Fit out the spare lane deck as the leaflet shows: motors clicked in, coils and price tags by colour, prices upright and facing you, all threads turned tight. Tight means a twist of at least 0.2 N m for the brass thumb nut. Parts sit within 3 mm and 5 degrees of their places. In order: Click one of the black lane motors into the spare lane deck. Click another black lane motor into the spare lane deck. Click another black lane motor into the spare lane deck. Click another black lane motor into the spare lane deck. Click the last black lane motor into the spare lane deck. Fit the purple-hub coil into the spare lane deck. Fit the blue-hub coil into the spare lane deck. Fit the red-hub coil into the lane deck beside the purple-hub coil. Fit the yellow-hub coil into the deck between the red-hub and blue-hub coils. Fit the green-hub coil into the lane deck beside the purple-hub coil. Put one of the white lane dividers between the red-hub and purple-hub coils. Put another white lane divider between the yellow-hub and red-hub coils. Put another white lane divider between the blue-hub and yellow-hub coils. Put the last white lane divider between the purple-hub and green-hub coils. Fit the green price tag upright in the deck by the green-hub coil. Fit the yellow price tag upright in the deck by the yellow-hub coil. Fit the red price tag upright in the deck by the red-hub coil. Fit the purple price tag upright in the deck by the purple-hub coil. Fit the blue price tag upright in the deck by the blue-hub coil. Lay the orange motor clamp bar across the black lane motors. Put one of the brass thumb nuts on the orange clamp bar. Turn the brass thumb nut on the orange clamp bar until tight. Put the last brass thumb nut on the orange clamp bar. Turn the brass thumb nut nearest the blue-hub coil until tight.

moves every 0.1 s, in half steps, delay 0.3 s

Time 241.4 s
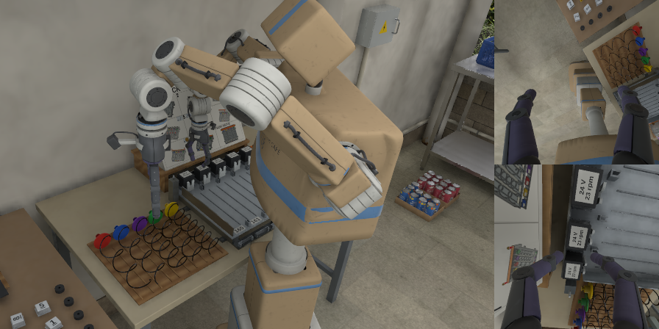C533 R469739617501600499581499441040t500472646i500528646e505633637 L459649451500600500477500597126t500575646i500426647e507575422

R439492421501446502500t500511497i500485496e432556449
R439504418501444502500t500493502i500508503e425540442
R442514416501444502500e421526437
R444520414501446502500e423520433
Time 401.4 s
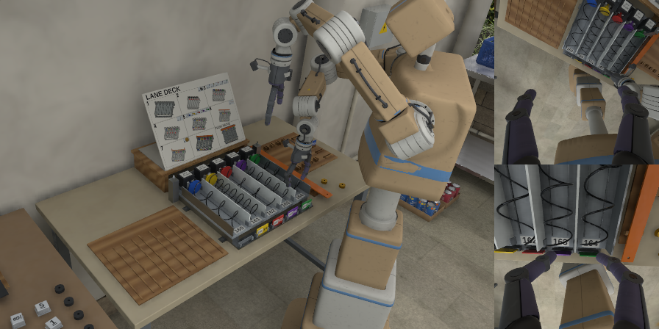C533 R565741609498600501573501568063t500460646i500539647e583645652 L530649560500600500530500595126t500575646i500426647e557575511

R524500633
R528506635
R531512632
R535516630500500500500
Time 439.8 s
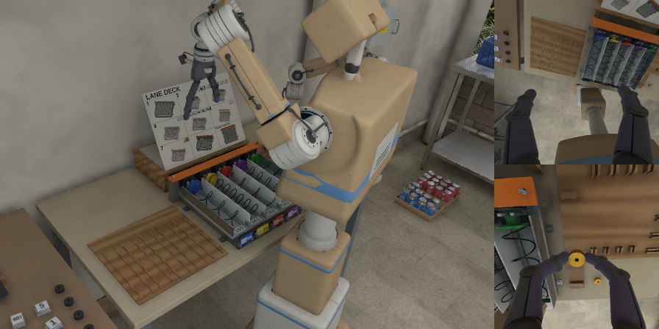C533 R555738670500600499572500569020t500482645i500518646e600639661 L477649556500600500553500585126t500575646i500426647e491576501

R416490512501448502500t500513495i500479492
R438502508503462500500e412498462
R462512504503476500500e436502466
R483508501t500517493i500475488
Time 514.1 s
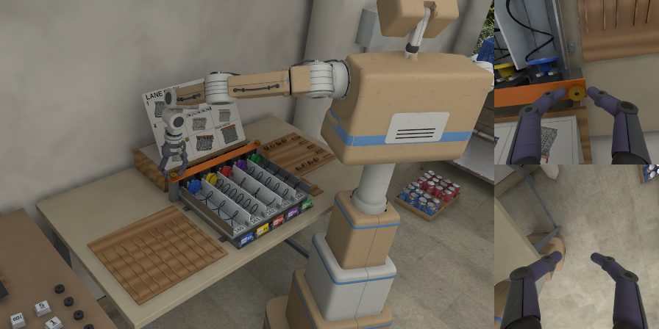C533 R701727714500600500597500524046t500469645i500531646e701669658 L451743601500600500435500424033t500525646i500475647e489644575

L503496498500376500500
L506496498500376500500
L506496498500376500500
L505496496500376500500
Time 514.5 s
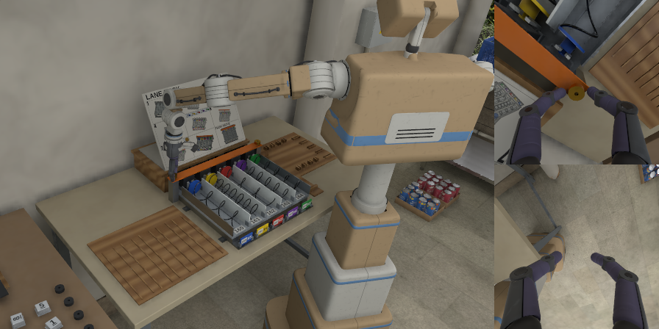C533 R701727714500600500597500524046t500469645i500531646e701669658 L451743601500600500528500404033t500525646i500475647e490646575

L503496498501376502500
L503496498501376502500
L504496499500386500500
L506496498500428500500
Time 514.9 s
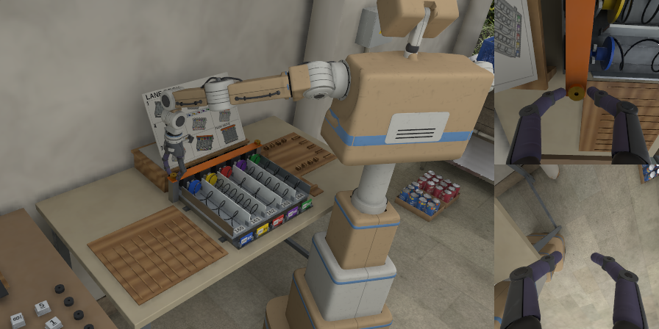C533 R701727714500600500597500524046t500469645i500531646e701669658 L451743601500600500587500451033t500525646i500475647e491648575

L506496498500470500500
hold
hold
L504496499500504500500t500495500i500505500
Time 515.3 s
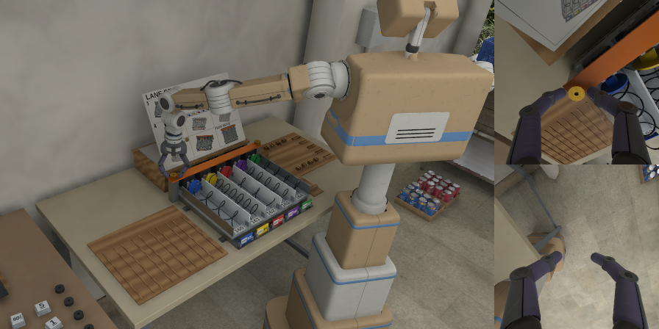C533 R701727714500600500597500524046t500469645i500531646e701669658 L451744601500600500599500514033t500525646i500475647e491650575

L504496499501510502500
L504496499501518502500t500495500i500505500
L505494496500530500500t500495500i500505500
L503494498500564500500t500498499i500503499
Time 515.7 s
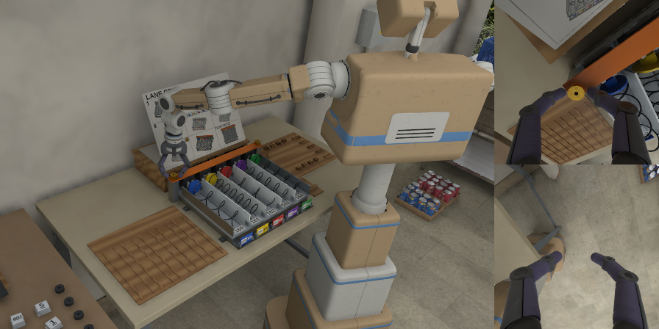C533 R701727714500600500597500524046t500469645i500531646e701669658 L451744601500600500599500513029t500522646i500477647e491650575

L503496498500598500500t500493497i500510496
L503496498500620500500t500489495i500517493
L505496496500622500500t500487495i500519493
L505494496500622500500
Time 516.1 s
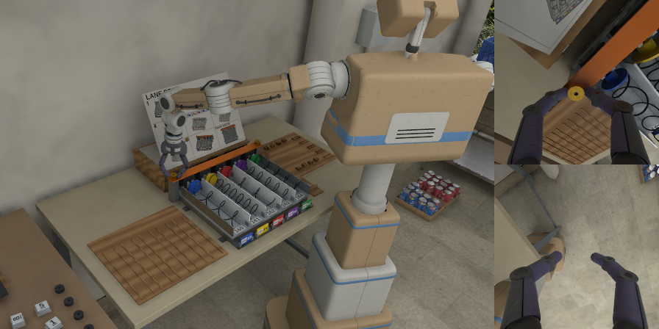C533 R701727714500600500597500524046t500469645i500531646e701669658 L451744602500600500595500469023t500519646i500480646e491649575

L503494498500620500500e498484504
L503494498500624500500
L503494498500624500500
L503496498501618502500
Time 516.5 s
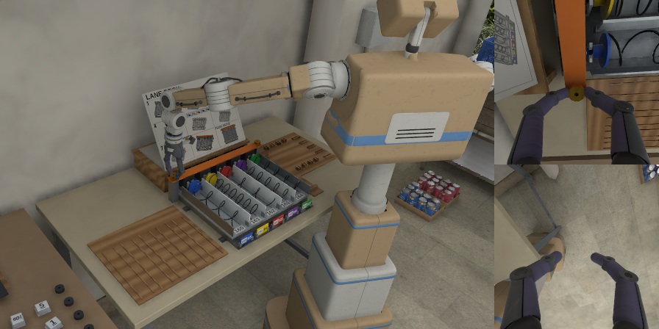C533 R701727714500600500597500524046t500469645i500531646e701669658 L451744601500600500540500408021t500519645i500482646e490647575

L503496498501620502500
L503494498500622500500
L504494499500620500500
L503496500500620500500
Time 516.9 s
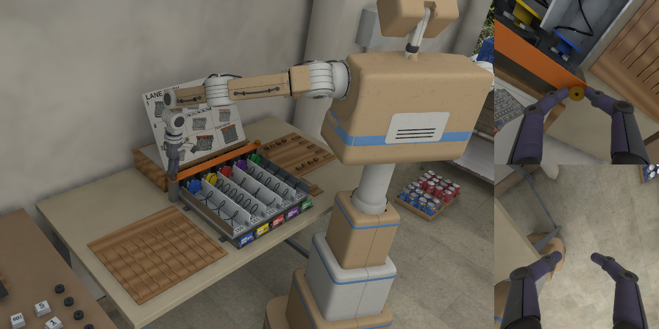C533 R701727714500600500597500524046t500469645i500531646e701669658 L451744601500600500465500406021t500519645i500482646e489644574

L504496499500622500500
L504496499500622500500
L504494499500620500500
L506494501501622502500
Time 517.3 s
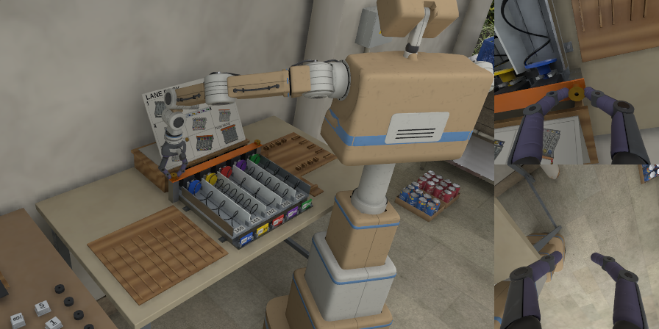C533 R701726714500600500597500524046t500469645i500531646e701669658 L451744601501600500406500465021t500519645i500482646e489643575

L506496501501624502500
L506496501500620500500
L506496501500622500500
L506496501500622500500
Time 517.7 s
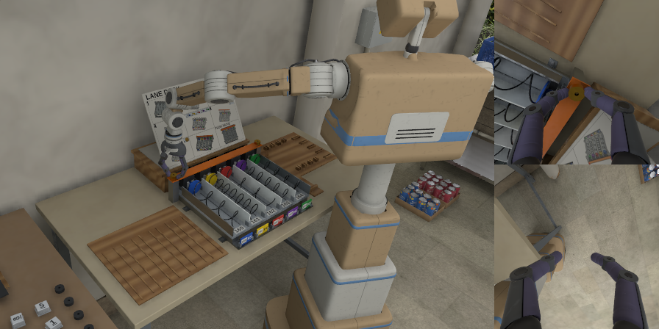C533 R701727714500600500597500524046t500469645i500531646e701669658 L451744601500600500412500548021t500519646i500482646e489641575

L506494498500622500500
L506496498500624500500e500484513
L506496498500616500500
L506494498500572500500
